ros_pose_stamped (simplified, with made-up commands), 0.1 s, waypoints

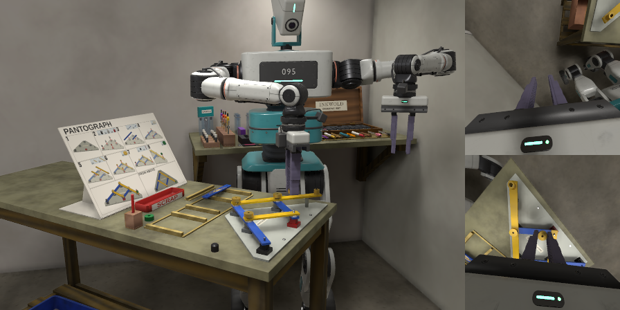R 526 -32 99, 0 0 -100, 98 19 0, 23. L 351 328 168, 0 0 -100, -32 -95 0, 31. Base. Camera 1601 -176 435, -98 -2 -22, -1 100 -2
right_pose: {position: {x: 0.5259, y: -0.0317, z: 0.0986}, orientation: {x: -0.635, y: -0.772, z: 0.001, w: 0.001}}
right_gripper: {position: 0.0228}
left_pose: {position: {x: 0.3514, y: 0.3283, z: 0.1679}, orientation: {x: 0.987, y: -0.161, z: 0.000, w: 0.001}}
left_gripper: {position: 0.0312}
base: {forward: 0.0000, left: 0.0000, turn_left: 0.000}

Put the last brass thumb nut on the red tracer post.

right_pose: {position: {x: 0.5573, y: -0.0320, z: 0.0910}, orientation: {x: -0.535, y: -0.845, z: -0.002, w: -0.003}}
right_gripper: {position: 0.0000}
left_pose: {position: {x: 0.3505, y: 0.3286, z: 0.1676}, orientation: {x: 0.988, y: -0.157, z: 0.002, w: -0.001}}
